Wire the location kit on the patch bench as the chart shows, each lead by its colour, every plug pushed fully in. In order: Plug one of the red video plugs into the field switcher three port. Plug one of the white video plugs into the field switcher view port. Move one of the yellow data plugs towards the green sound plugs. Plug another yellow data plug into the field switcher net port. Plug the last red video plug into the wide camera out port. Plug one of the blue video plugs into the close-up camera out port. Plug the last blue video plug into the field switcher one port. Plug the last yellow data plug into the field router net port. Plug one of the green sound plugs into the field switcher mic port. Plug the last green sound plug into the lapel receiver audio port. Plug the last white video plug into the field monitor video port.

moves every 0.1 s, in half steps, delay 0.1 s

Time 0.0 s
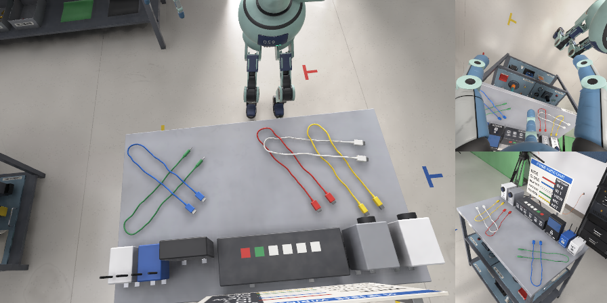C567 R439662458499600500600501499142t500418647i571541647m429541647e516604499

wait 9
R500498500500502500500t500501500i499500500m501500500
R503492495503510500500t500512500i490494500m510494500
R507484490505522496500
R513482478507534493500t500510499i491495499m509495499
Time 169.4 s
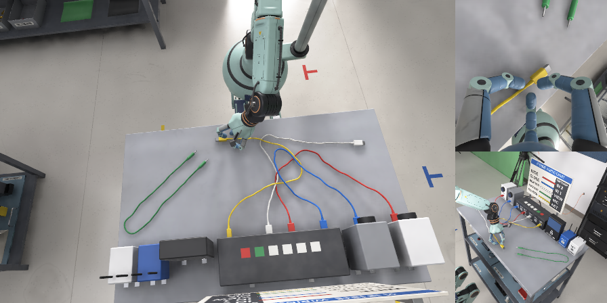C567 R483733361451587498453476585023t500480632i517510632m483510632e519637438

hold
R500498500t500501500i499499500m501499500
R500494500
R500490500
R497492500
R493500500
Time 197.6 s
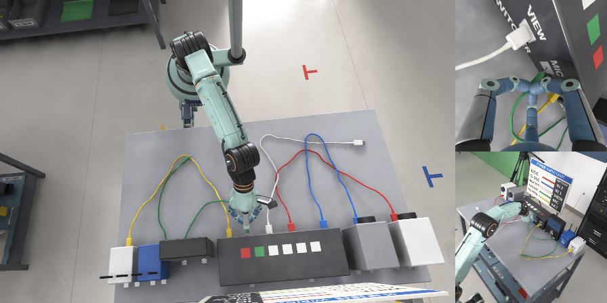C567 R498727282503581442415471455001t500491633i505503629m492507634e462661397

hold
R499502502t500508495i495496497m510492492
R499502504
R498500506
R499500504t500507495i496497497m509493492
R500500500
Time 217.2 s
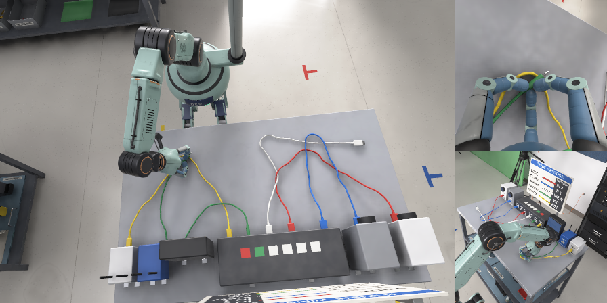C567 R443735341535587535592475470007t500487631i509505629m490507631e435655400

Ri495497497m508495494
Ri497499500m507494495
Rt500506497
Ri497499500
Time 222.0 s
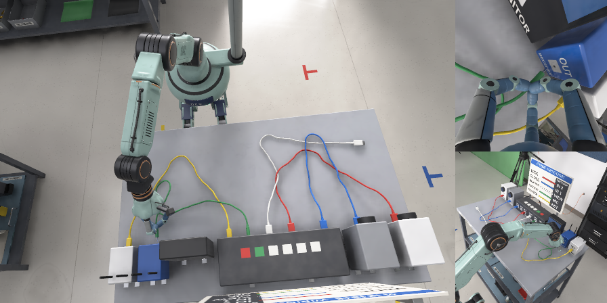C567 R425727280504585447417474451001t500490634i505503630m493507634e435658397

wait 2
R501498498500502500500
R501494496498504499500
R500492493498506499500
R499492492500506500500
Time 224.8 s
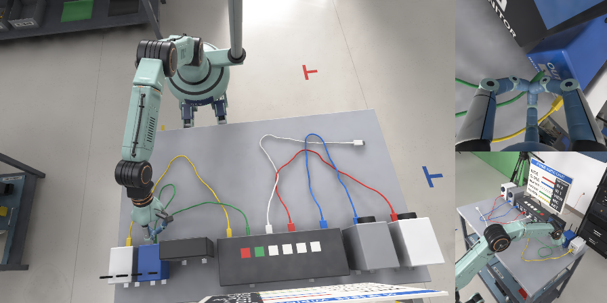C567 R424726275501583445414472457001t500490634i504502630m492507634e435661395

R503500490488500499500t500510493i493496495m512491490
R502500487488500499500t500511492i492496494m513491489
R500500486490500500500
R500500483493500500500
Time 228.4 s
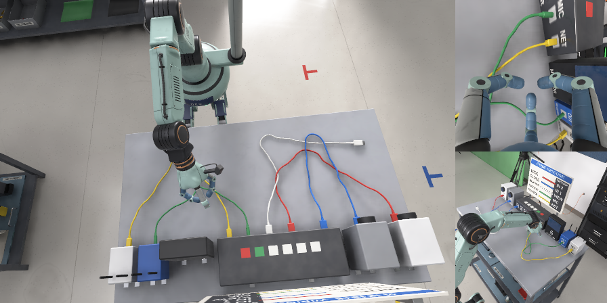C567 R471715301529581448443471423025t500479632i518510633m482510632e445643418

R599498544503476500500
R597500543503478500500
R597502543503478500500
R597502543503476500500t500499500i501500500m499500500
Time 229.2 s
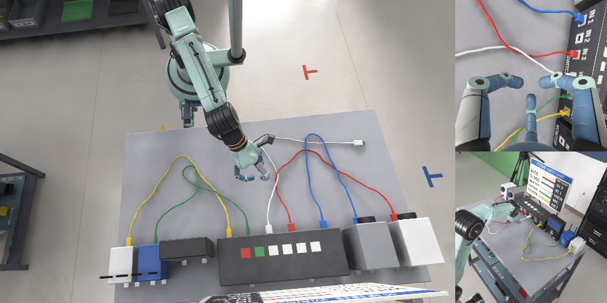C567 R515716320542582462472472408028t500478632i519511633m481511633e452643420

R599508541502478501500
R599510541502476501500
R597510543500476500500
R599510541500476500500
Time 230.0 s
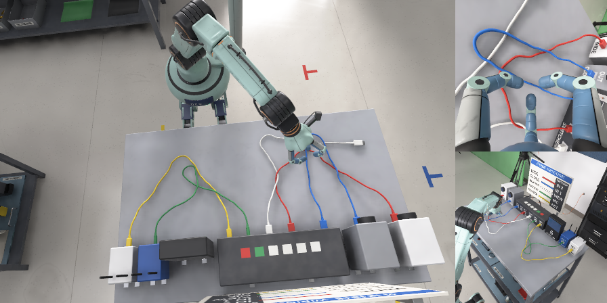C567 R558721339551584479505473404028t500478632i519511633m481511633e469651413

R597520540500474500500
R596522537500474500500
R589524534500474500500
R578526529498476499500
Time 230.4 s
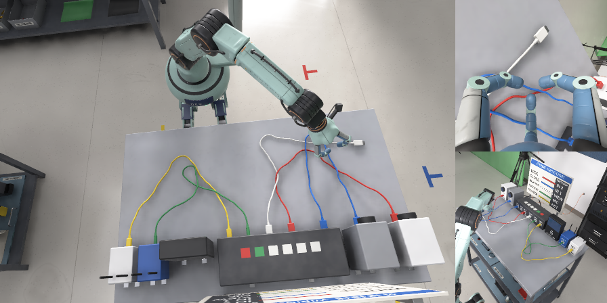C567 R579725348553584489524473407028t500478632i519511633m481511633e482660410

R559526520498480499500
R541524512500482500500
R521514505
hold
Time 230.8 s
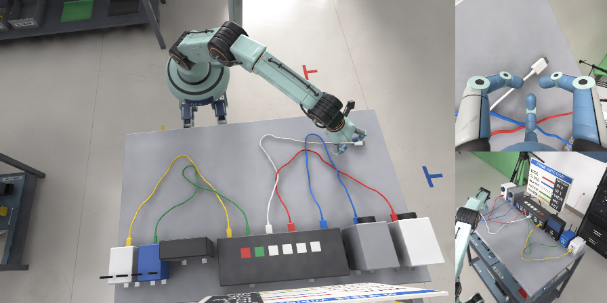C567 R591730352553585497538473411028t500478632i519511633m481511633e489667407

R500498500500500497500
hold
R498500499
hold
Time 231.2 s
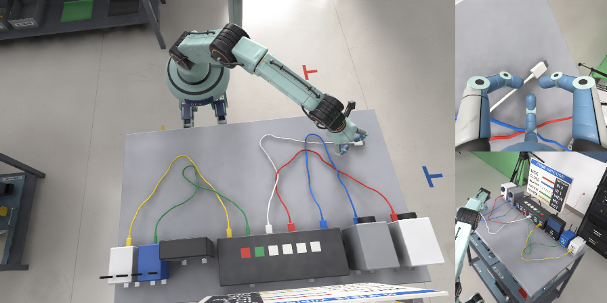C567 R591730353554584497537472411028t500478632i519511633m481511633e489667407

R500500500t500504500i497498500m503498500
R504502501t500502499i497498498m503498498
R509502501t500503500i497499500m503498500
R512502501t500502499i497498498m503498498
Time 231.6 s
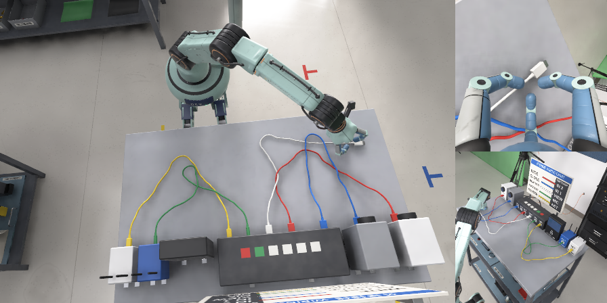C567 R592731353554584497537472411023t500480632i517509632m483510632e490667407

R512502501t500501501i499500501m501500501
R512504501t500502499i497498498m503499498
R512502501t500499501i501501501m499501501
R512504501t500500501m499500501
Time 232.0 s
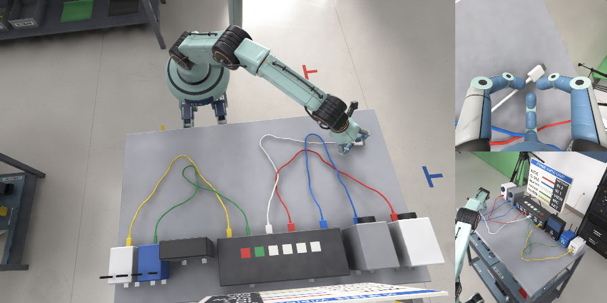C567 R594731353554584497537473411018t500482632i515508631m485509631e492669407

R509506501
R508506499i500500501
R508506499
R507508500502500501500
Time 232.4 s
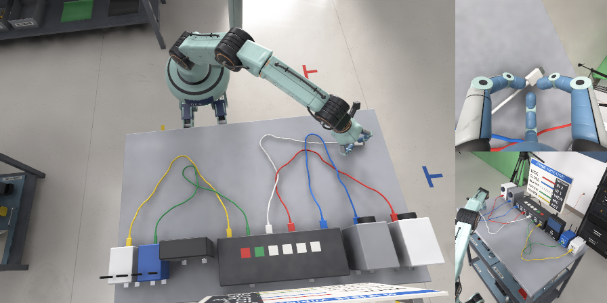C567 R596732353554584497537472411021t500482633i516509633m484509632e493671407

R504508501
R500506500
R500504500
R500504500
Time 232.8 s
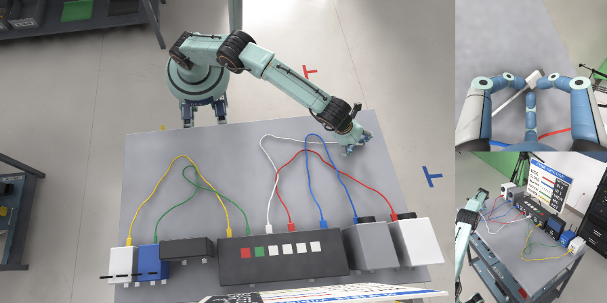C567 R597734353554584497538473411020t500482633i516509633m484509632e494672406

R500506500
R500506500
R500506500
R500500500
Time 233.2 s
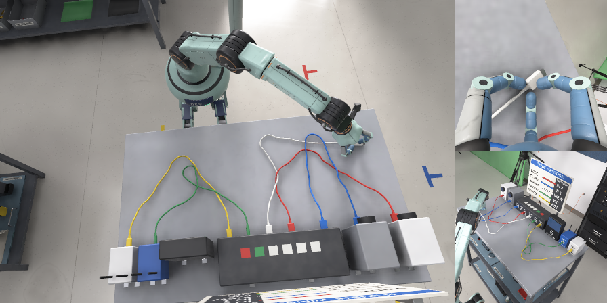C567 R597734353554584497537473411020t500482633i516509633m484509632e494672406

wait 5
Rt500501500i499499500m501500501
R500504500t500505500i496497500m504498500
R500506500
R500506500t500503498i496498497m504497497
R500508500t500506496i492496494m508495495
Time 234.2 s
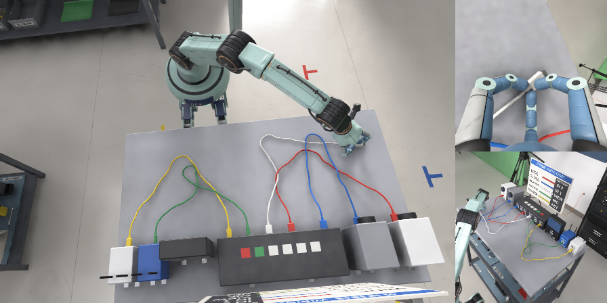C567 R597735353554584497537473411011t500487632i512507632m488508632e494672406

Rt500507495i490495493m510494493
R501506498t500505498i493496496m507496496
R501506498t500505498i495497498m506495496
Rt500506497i496497498m507494495
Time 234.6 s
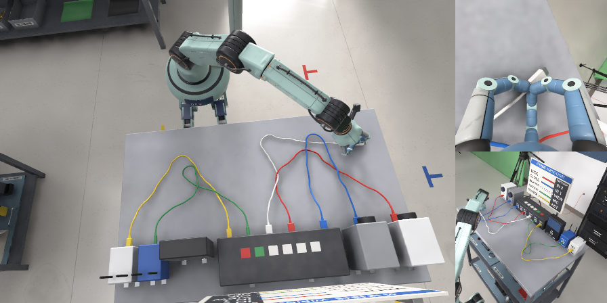C567 R597735353554584497537473411002t500489631i505503628m492506630e494672406

Ri495497498
hold
Rt500507496m508494494
hold
hold
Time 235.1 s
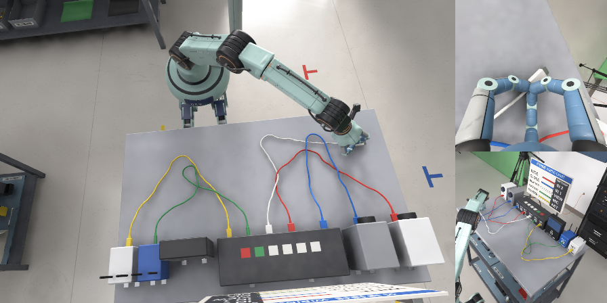C567 R597735353554584497537473411002t500490632i505503628m492506631e494672406

R498498520500504500500i494497497
R491486543500508500500
R475468563500514497500
R453456565500520497500t500505497i497498499m506495496
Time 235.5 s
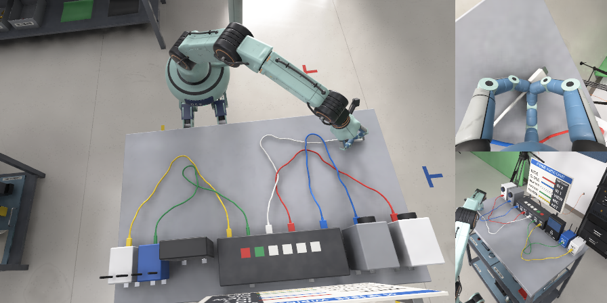C567 R594732361554584494532473409001t500490632i505503629m492506632e489663412

R431452549500526500500t500506497i496498498m507494495
R413454526502530501500t500507496i495497497m508494494
R403462502502530501500t500508495i494496496m509493493
R401468483502528501500i493496495m510493492
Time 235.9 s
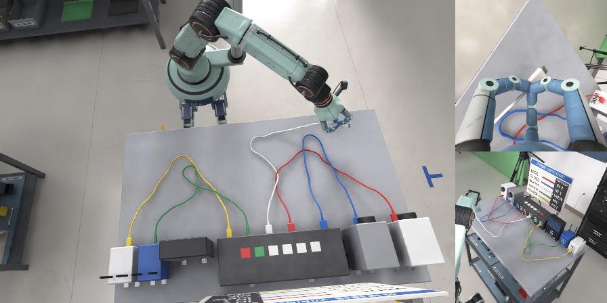C567 R576722367553583483512473405001t500490632i505503630m492506632e472647421

R402474472502528501500
R402480465500528500500t500508494
R404484459500526500500
R404486456502526501500
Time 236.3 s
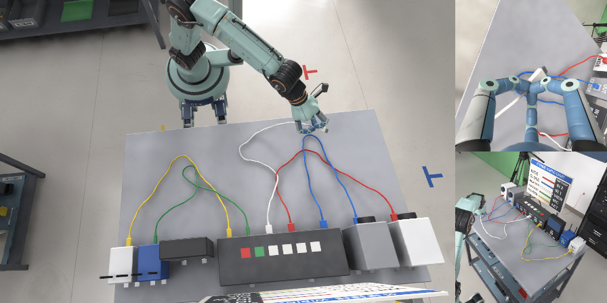C567 R555718359549583473492473404001t500490632i505503630m492506632e458641427

R403490453502526501500
R406494453499524502500
R407496451499524502500
R408496449499524502500
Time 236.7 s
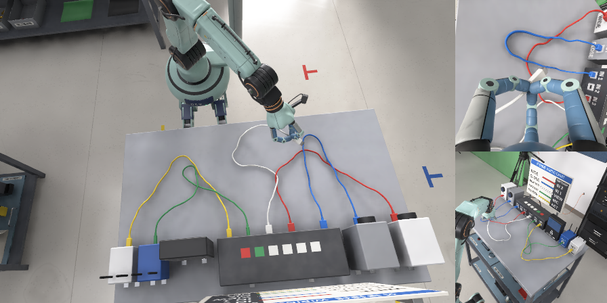C567 R534716349544583464474473407001t500490632i505503630m492506632e449638431

R410500448500524500500
R408502447500524500500
R408504447499524502500
R410504448499524502500
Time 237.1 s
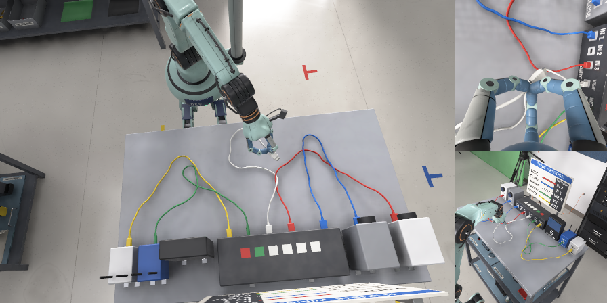C567 R514716337537582457458474413001t500490632i505503630m492506632e446637433

R411506446499524502500
R410508443499524502500
R410510443499524502500
R413512443497524500500
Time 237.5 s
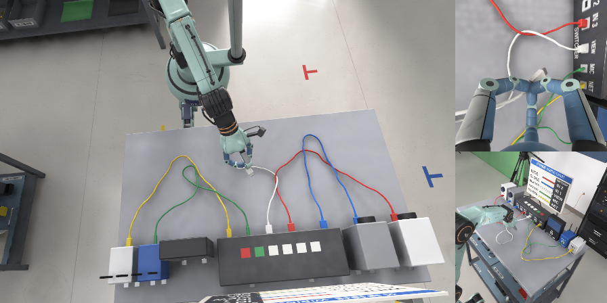C567 R494718325529582451443474422001t500490632i505503630m492506632e445638432

R413514440497524500500
R414516441499524502500
R415516440499524502500
R418518436499524502500
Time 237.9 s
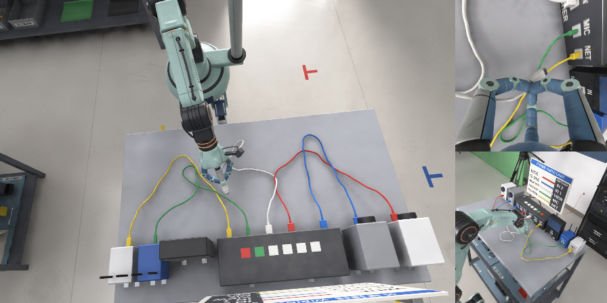C567 R475721312520582446430473433001t500490632i505503630m492506632e445640425

R420520433499526502500
R424520431497526500500
R434518428497524500500
R447518426499524502500
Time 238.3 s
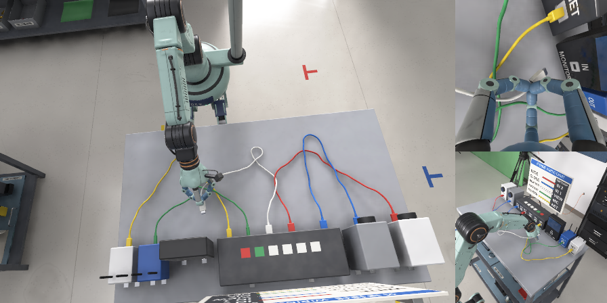C567 R458725297510582443419473447001t500490632i505503630m492506632e445646414

R467516432499520502500
R485510445497514500500
R495504462497508500500
R502502477t500507495i495497496m509493493
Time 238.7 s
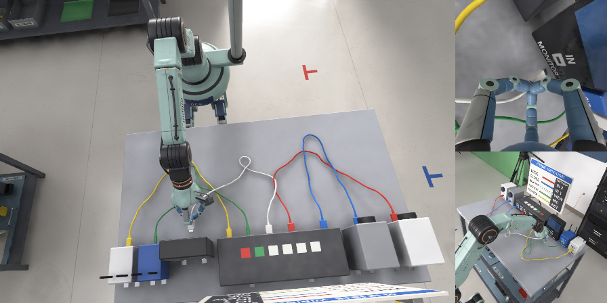C567 R453728284503582442414473457001t500490632i505503630m492506632e445652404

R502500487t500506497i496498498m507494495
R501500491
R499500494t500506496
R501500496i495497497m508494494
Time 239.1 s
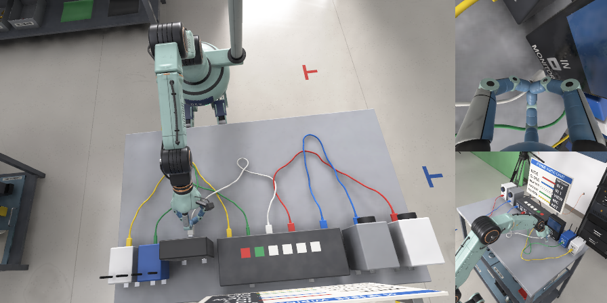C567 R453728282503581442414472457001t500491633i505503630m492506633e445654402

hold
hold
hold
R501498498499500509500
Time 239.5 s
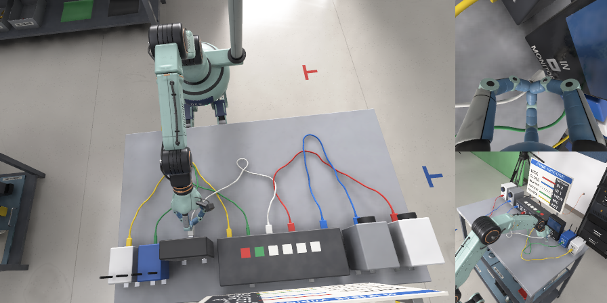C567 R453728282503581442414472457001t500491633i505503630m492506633e445654402

R502496497497498518500
R503494495498496520500
R502494494498498520500
R502496494498498520500
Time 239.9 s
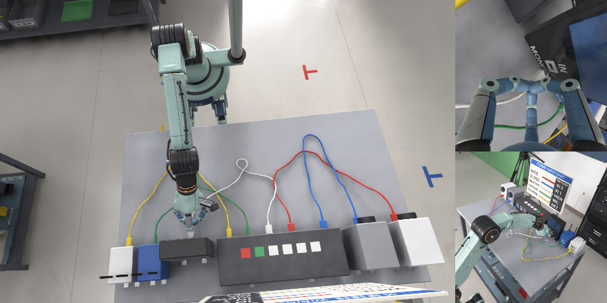C567 R454727281493580440420460456001t500491633i505503630m492506633e447654402

R502496497496498519500
R501496498498498513500
R500498500499500504500
hold
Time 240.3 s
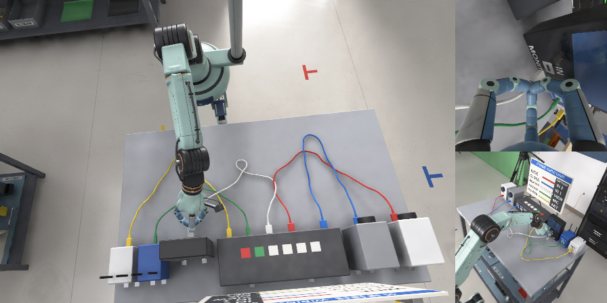C567 R454726280486578439424452456001t500491633i505503630m492506633e449655401

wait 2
R501500498
R502500494
R503500492
R502500494
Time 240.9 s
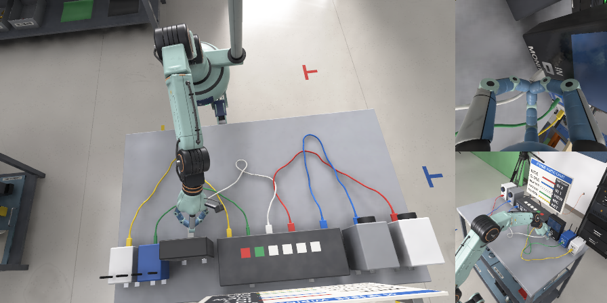C567 R454726280486578439424452456001t500491633i505503630m492506633e449655401

R501500496
R501502496
R500502493t500507495i495497496m509494493
R500500500t500508495i494496495m510493492
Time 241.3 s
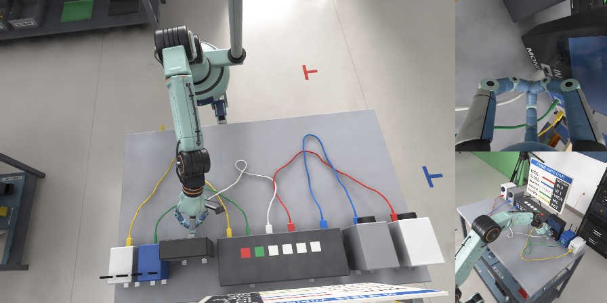C567 R454726279486578439424452456001t500490633i504503630m491506633e449656400

R500500500t500509494i493496495m511493491
hold
hold
hold
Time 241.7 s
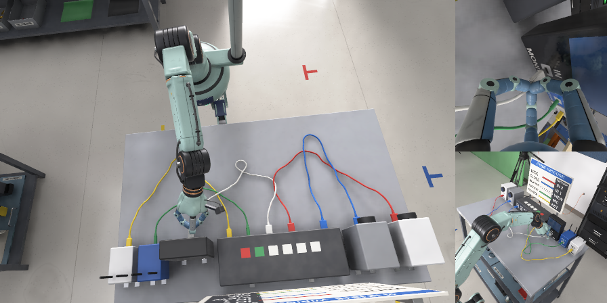C567 R454726279486578439424452456001t500491633i505503630m491506633e449656400

hold
Ri492495494
R500500503
R500500507
R500500507t500507495i494497496m509494493
R503498502t500507496i495497497
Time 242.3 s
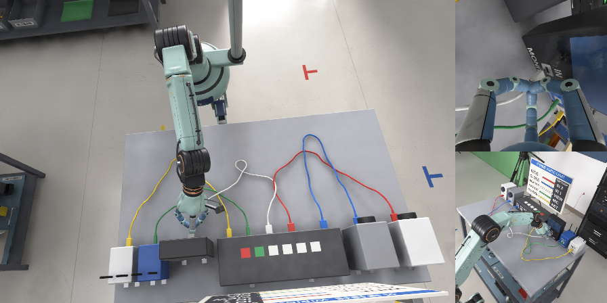C567 R454726280486578439424452456001t500491633i505503630m491506633e449655401

R504496498
R502498494
Rm509494493
R499500494
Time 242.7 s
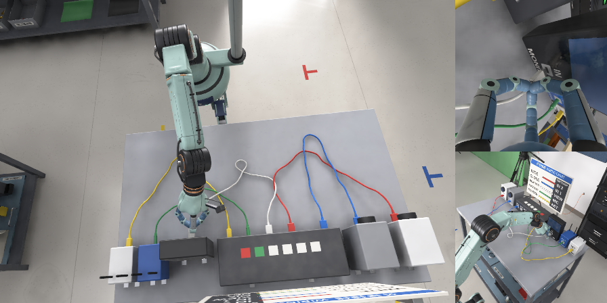C567 R455725279486578439424452456001t500491633i505503631m492506633e449655401

R499500494
R500500493t500507495
R501502491t500508494i494496495m510493492
R500500500t500509494i493495494m512492491
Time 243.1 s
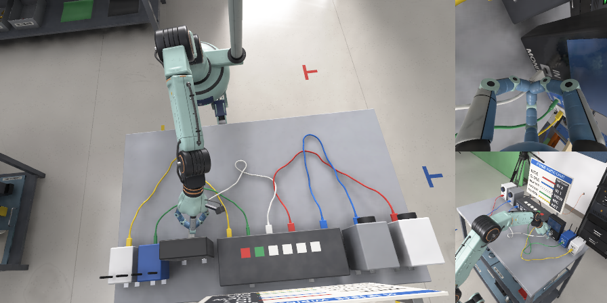C567 R454725279486578439424452456001t500491633i504503631m491506633e449656400

hold
hold
hold
Ri492495494
